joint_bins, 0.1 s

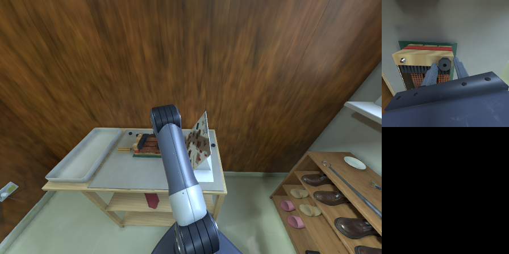R joints 25 55 59 0 66 -85, 585 -244 927, 0 0 -100, -87 50 0, 42. Torso joints 527. Base. Camera 1 89 1566, 54 -58 -61, -73 -68 0

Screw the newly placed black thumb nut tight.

128 128 129 128 126 84 96 128 128 128 128
